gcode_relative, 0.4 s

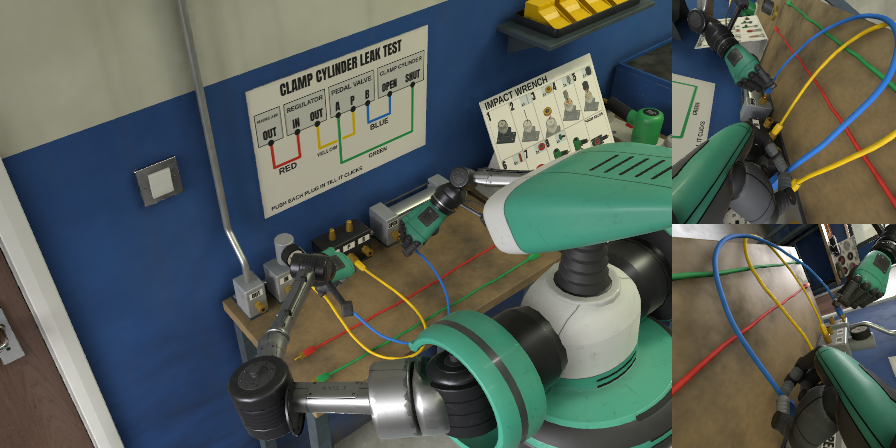R 595 -167 33, 39 7 -92, -16 99 0, 0, tips 18 39 107, 19 54 109, 7 45 62, -10 44 56, -22 42 50. L 569 90 85, 47 6 -88, -12 99 0, 0, tips 18 -39 107, 19 -53 109, 7 -46 62, -10 -43 56, -22 -42 50. Base. Camera -374 671 1139, 66 -43 -62, -58 -81 -6

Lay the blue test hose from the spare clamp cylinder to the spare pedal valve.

T1 G91 G1 X7.2 Y-1.3 Z0.9 A0.0 B0.0 C0.0 S0.3
T1 M100 (thumb) 0.5 1.6 -2.1
T1 M100 (index) 0.5 -1.6 -2.1
T2 G91 G1 X0.0 Y0.0 Z0.0 A0.0 B0.0 C0.0 S0.3
